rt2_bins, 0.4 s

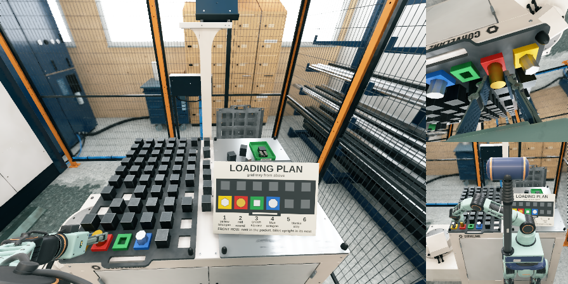R 372 547 64, 58 -1 -82, 2 100 1, 35. Base. Camera 10 131 705, 84 -4 -54, -5 -100 0

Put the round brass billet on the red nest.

0 128 128 121 128 128 128 208 128 128 128
